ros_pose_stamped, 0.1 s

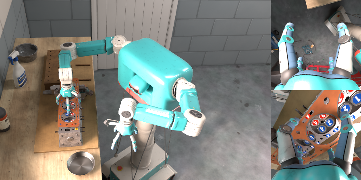R 475 -201 178, 1 2 -100, 84 -55 0, 102, tips 0 -59 124, 78 0 120, 0 56 124, -77 0 122. L 461 278 310, 0 0 -100, 0 -100 0, 126, tips 0 73 123, 73 0 123, 0 -73 123, -73 0 123. Base. Camera 1070 910 1441, -52 -52 -68, -75 66 8
right_pose: {position: {x: 0.4748, y: -0.2015, z: 0.1783}, orientation: {x: -0.880, y: -0.475, z: -0.006, w: 0.006}}
right_gripper: {position: 0.1020}
right_thumb: {thumb_x: 0.0000, thumb_y: -0.0591, thumb_z: 0.1237}
right_index: {index_x: 0.0777, index_y: 0.0000, index_z: 0.1205}
right_middle: {middle_x: 0.0000, middle_y: 0.0562, middle_z: 0.1238}
right_ring: {ring_x: -0.0768, ring_y: 0.0000, ring_z: 0.1216}
left_pose: {position: {x: 0.4605, y: 0.2781, z: 0.3098}, orientation: {x: 1.000, y: 0.001, z: -0.002, w: 0.000}}
left_gripper: {position: 0.1261}
left_thumb: {thumb_x: 0.0000, thumb_y: 0.0727, thumb_z: 0.1231}
left_index: {index_x: 0.0728, index_y: 0.0000, index_z: 0.1231}
left_middle: {middle_x: 0.0000, middle_y: -0.0728, middle_z: 0.1231}
left_ring: {ring_x: -0.0728, ring_y: 0.0000, ring_z: 0.1231}
base: {forward: 0.0000, left: 0.0000, turn_left: 0.000}

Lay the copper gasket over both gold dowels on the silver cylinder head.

right_pose: {position: {x: 0.4781, y: -0.1957, z: 0.1698}, orientation: {x: -0.880, y: -0.476, z: -0.010, w: 0.006}}
right_gripper: {position: 0.0872}
right_thumb: {thumb_x: 0.0000, thumb_y: -0.0457, thumb_z: 0.1240}
right_index: {index_x: 0.0747, index_y: 0.0000, index_z: 0.1218}
right_middle: {middle_x: 0.0000, middle_y: 0.0385, middle_z: 0.1243}
right_ring: {ring_x: -0.0767, ring_y: 0.0000, ring_z: 0.1217}
left_pose: {position: {x: 0.4603, y: 0.2776, z: 0.3110}, orientation: {x: 1.000, y: 0.001, z: -0.001, w: 0.000}}
base: {forward: 0.0002, left: 0.0000, turn_left: 0.000}
